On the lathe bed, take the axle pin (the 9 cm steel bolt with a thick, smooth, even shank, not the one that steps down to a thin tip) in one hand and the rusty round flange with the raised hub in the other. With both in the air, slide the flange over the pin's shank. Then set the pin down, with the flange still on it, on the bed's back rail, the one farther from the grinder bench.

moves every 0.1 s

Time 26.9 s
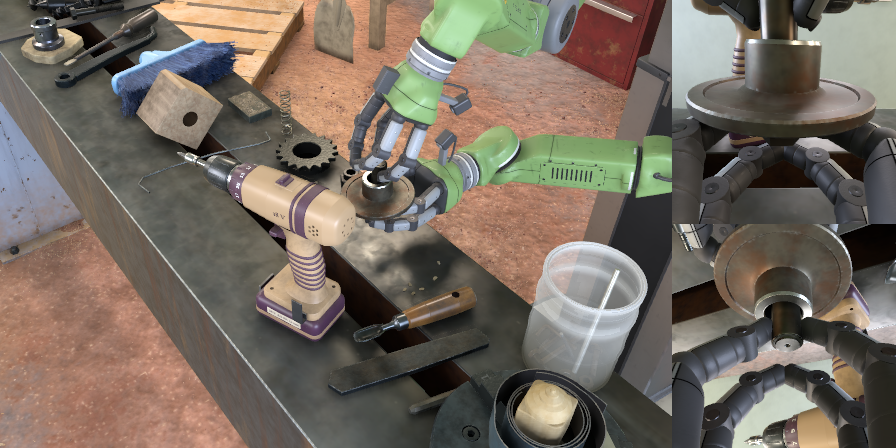C541 R511644441455588486529500404013t519488646i518517646m482505645r482495645e580622506 L514666442418497443443501582013t519512646i518483645m482495645r482505645e636650453

Lt500501500i500499500m500499500r500501500
Lt500501500i500499500m500499500r500501500
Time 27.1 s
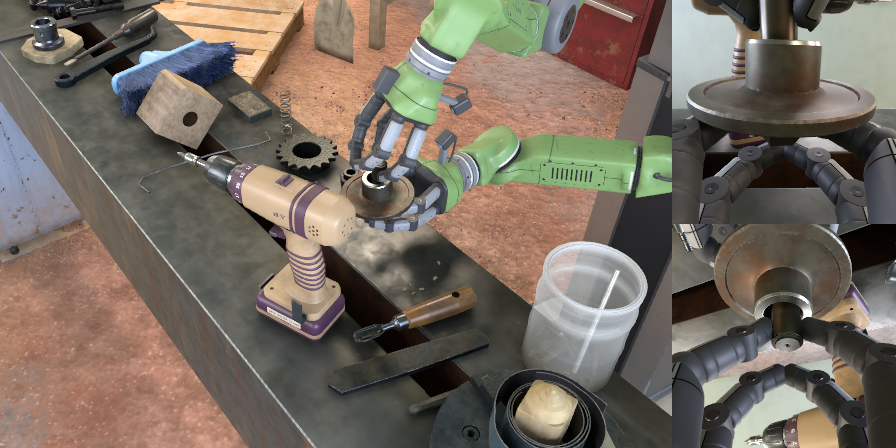C541 R511644441455588486529500404013t519488646i518517646m482505645r482495645e580622506 L514666442418497443443501582015t518513646i518482646m482495646r482507646e636650453

Lt500502500i500499500m500498500r500501500
Lt500502500i500498500m500498500r500501500
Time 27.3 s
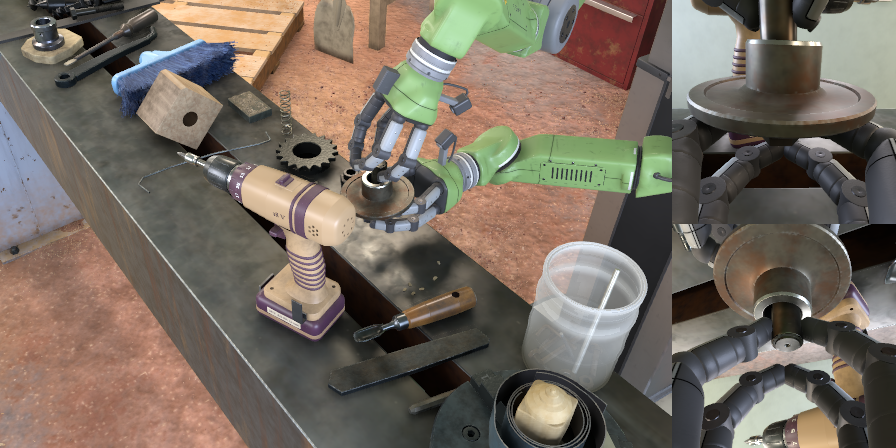C541 R511644441455588486529500404013t519488646i518517646m482505645r482495645e580622506 L514666442418497443443502582016t518514646i518481646m482493646r482508646e636650453

Lt500506500i500494500m500493500r500507500
Lt501514500i500486500m500483500r500516500
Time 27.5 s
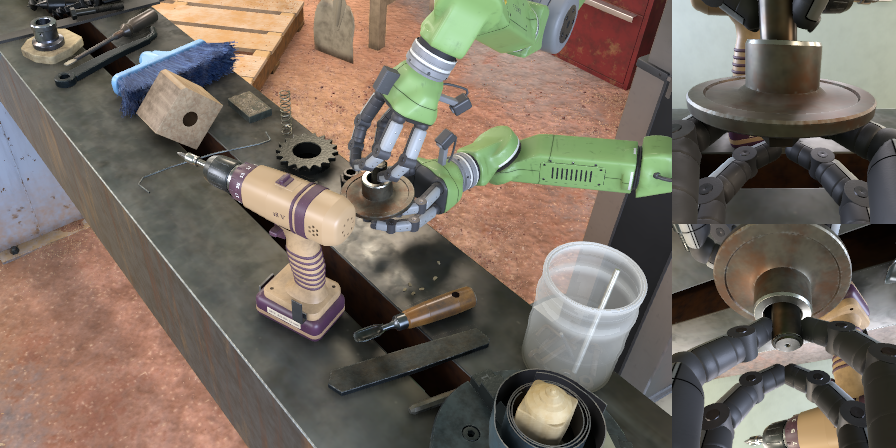C541 R511644441455588486529500404013t519488646i518517646m482505645r482495645e580622506 L514666442418497443443502582020t518516646i518480645m482489646r482511646e636650453

Lt501521500i500479500m500481500r500519500
Lt501520500i500479500m500485500
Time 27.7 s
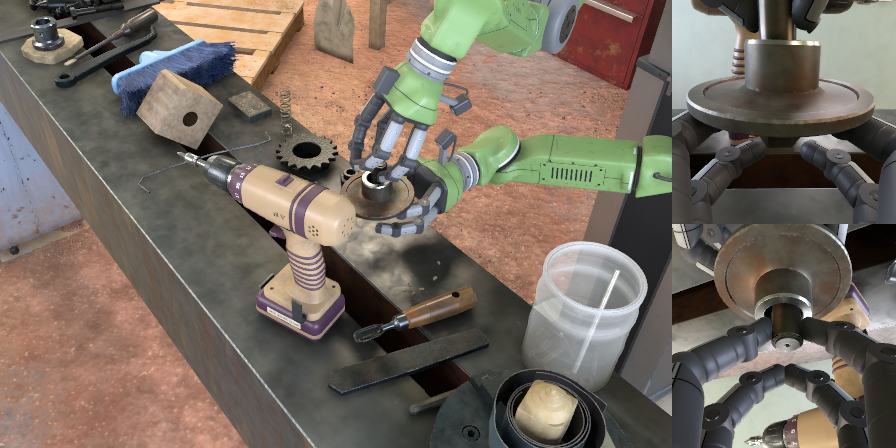C541 R511644441455588486529500404013t519488646i518517646m482505645r482495645e580622506 L514666442418497443443502582044t519529646i518469646m482477646r482523646e636650453

Lt500515500i500483500
Lt500504501i500496501r500504501
